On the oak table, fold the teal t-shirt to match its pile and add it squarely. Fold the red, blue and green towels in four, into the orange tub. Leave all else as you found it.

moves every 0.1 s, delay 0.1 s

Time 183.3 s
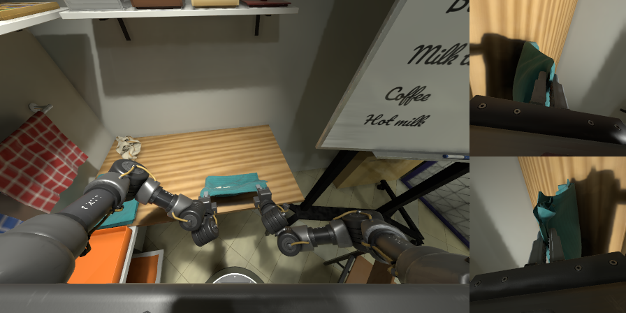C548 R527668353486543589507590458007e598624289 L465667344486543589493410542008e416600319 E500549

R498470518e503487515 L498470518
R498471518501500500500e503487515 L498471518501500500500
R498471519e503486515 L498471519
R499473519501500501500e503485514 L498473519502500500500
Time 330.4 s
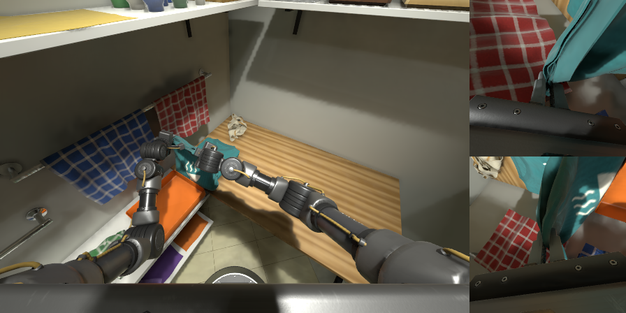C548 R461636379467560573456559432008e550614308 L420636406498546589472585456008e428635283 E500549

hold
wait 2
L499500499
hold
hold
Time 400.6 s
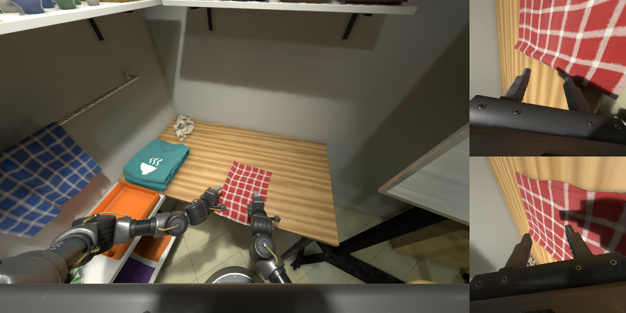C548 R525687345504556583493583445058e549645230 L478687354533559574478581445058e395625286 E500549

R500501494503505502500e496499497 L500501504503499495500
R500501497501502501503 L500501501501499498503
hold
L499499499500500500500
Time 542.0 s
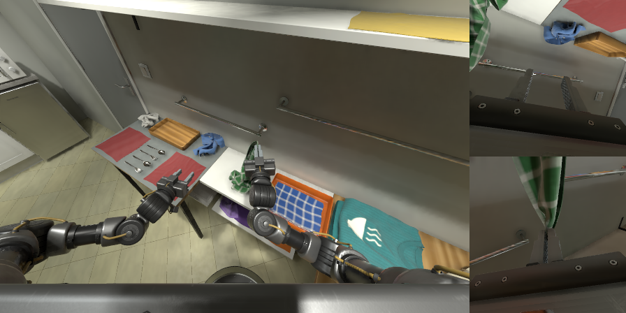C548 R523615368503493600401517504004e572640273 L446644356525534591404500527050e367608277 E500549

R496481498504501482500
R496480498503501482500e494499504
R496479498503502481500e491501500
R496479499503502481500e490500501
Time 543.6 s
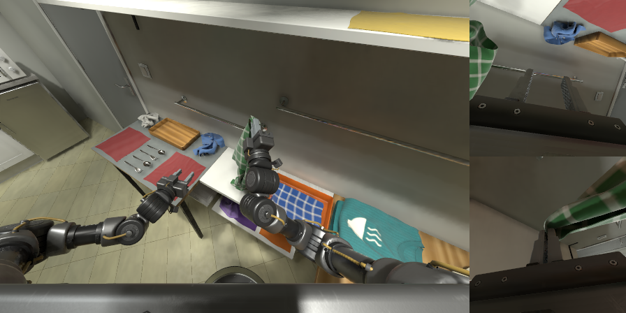C548 R517581366497478598466592520004e562636282 L446644356525534591404500527050e367608277 E500549

R496477498503502482500
R497481498502502485500
R497487499501502490500
R499493500501501495500
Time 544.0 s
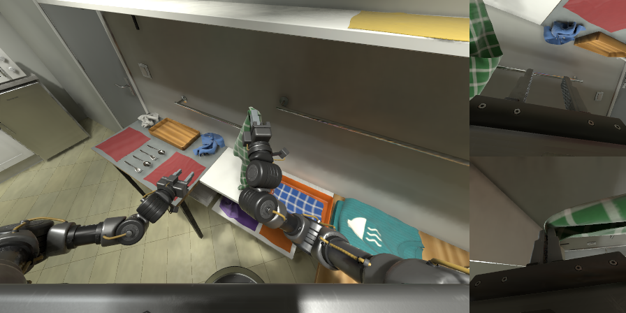C548 R515572366494476597490597523004e559634286 L446644356525534591404500527050e367608277 E500549

hold
hold
hold
R500500499
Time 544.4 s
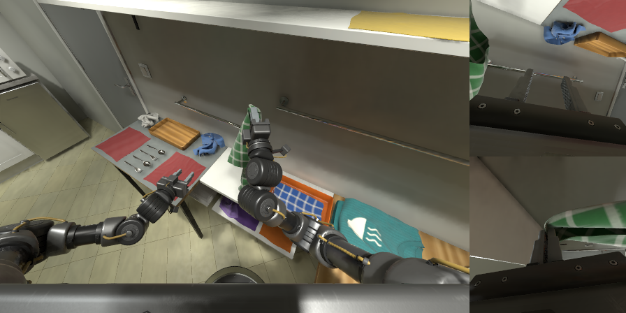C548 R515570366494476597495597524004e558633287 L446644356525534591404500527050e367608277 E500549

hold
hold
hold
hold
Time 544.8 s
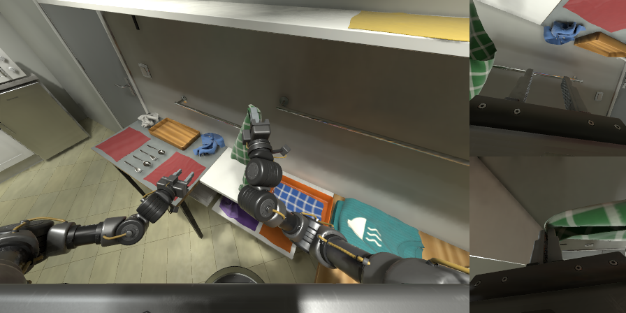C548 R515571365494476597495597524004e558633287 L446644356525534591404500527050e367608277 E500549

hold
hold
hold
hold
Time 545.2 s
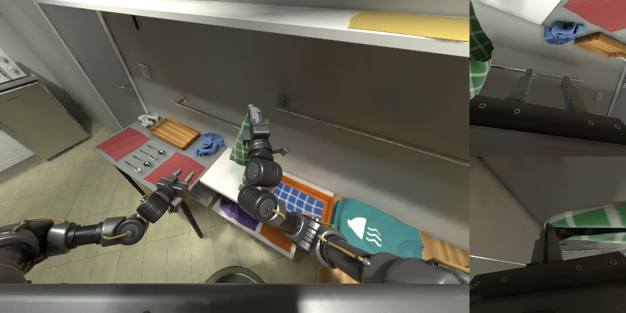C548 R514571365494476597495597524004e558633287 L446644356525534591404500527050e367608277 E500549

hold
hold
hold
R500497500e502495503 L500497500e500497500
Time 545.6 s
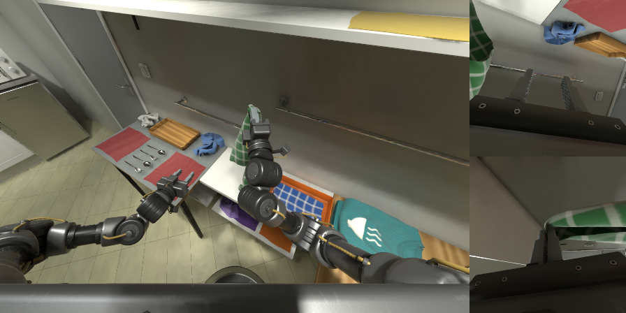C548 R514571365494476597495597524004e558633287 L446644356525534591404500527050e367608277 E500549

R500490500e502489503 L500490500e500490500
R501483500e501482501 L500483500e500483500
R501481499e500480499 L500481500e500481500
R500485499e500484499 L500485499e500484500
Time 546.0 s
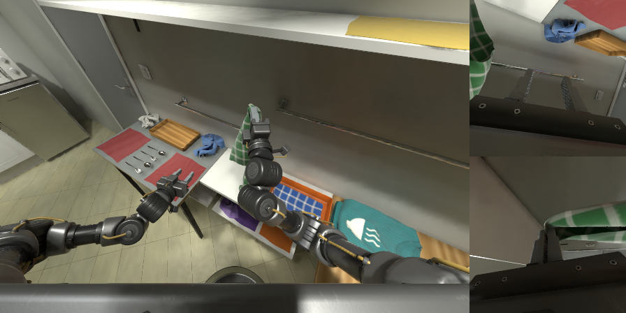C548 R515570366494476597495597524004e558633287 L446644356525534591404500527050e367608277 E500549

hold
hold
R500500501
hold
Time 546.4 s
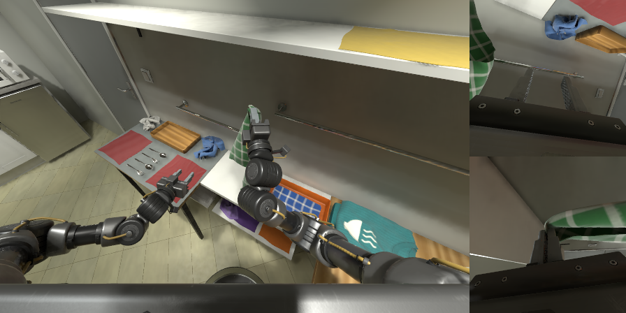C548 R514571366494476597495597524004e558633287 L445644356525534591404500527050e367608277 E500549

hold
hold
hold
hold
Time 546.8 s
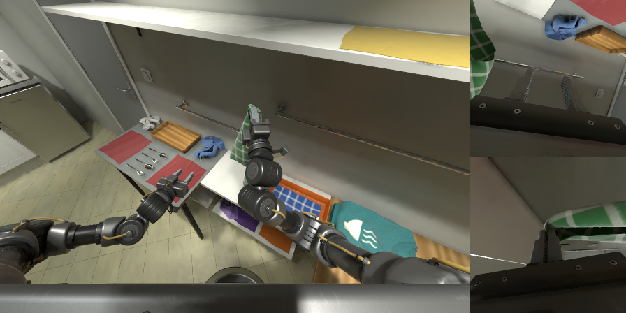C548 R514571366494476597495597524004e558633287 L446644356525534591404500527050e367608277 E500549

hold
hold
hold
hold
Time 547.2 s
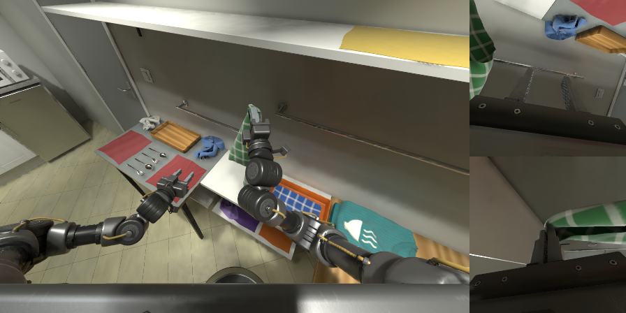C548 R514571366494476597495597524004e558633287 L446644356525534591404500527050e367608277 E500549

hold
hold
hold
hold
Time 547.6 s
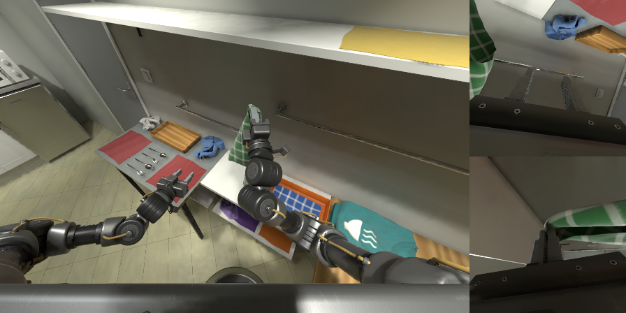C548 R514571366494476597495597524004e558633287 L446644356525534591404500527050e367608277 E500549

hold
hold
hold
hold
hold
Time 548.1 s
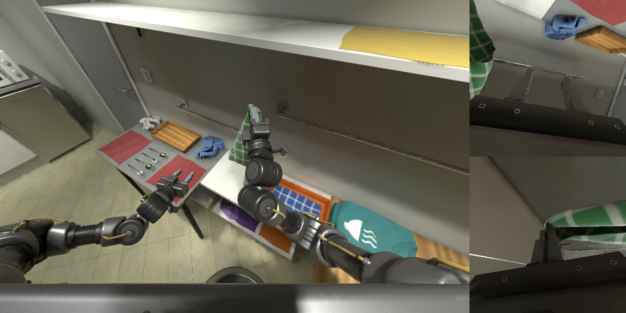C548 R514571366494476597495597524004e558633287 L446644356525534591404500527050e367608277 E500549

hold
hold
R500499501499499503500 L501499500
R500499502499497508500 L502499499500501500500
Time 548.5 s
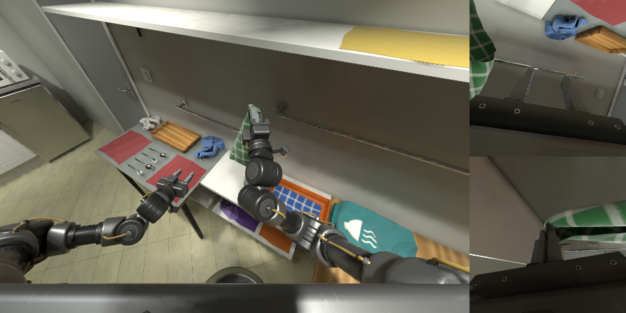C548 R514571366494476597495597524004e558633287 L446644356525534591404500527050e367608277 E500549

R500498503498495513500 L503499499
R500497505497494515500 L503499499501502500500
R499496505497494517500 L504498498
R499497505497494517500 L504499498501502500500
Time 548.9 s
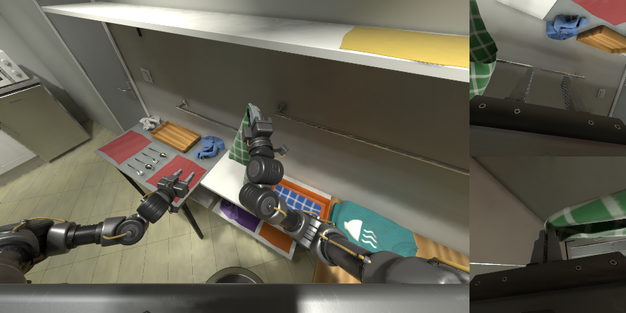C548 R514570367492477597479595521004e559632289 L447644356527534590404500528050e367608277 E500549

R499497505497494518500 L504499498500502499500
R500497505497494518500 L504499498500502499500
R499497505497493518500e509495507 L505498498501502500500
R499498504497493517500e510495507 L505498498501502500500
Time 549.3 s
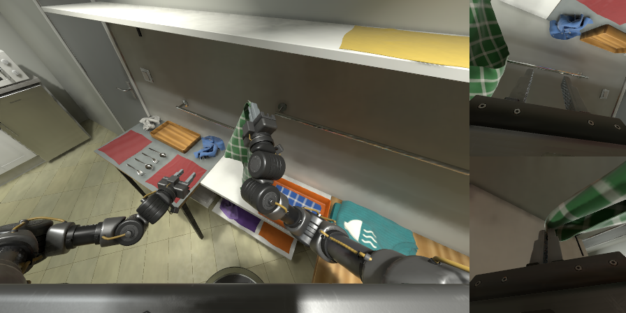C548 R514569369489479597454588514004e560631290 L448643355529533590405501531050e367608277 E500549

R499497504497493517500e509496507 L505498497501502500500
R499497505497494518500e508496506 L505498497
R499497505497494518500e508496505 L505498497500502500500
R499497505497494517500 L506498498501502499500
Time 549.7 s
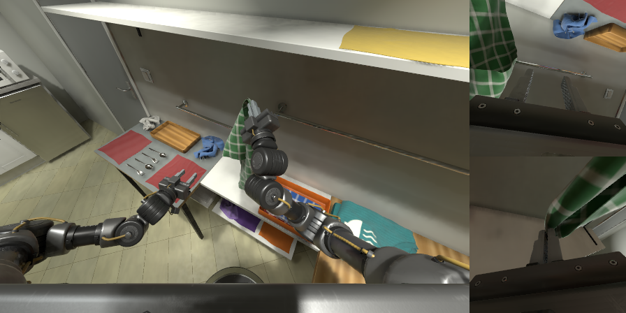C548 R514568371486480597433574506004e563629293 L450643354531532589406500533050e367608277 E500549

R500497505496494517500 L506498497501503499500
R500497505496494517500 L507498497501503499500
R499497505495494518500 L507497497501503500500
R499497505495494518500 L507497497501503500500
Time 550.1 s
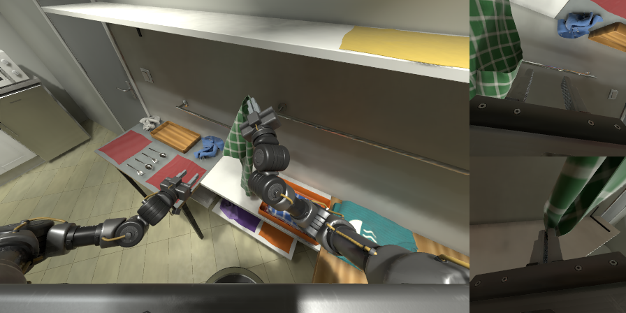C548 R513567373482481597417556496004e565628295 L452642353535531589407501536050e367608277 E500549

R499497504495494518500 L507497496501504499500
R500498504496494517500 L507498496501504499500
R499497504496494517500 L508498496501503500500
R499497505495494517500e510494507 L509497496501503500500
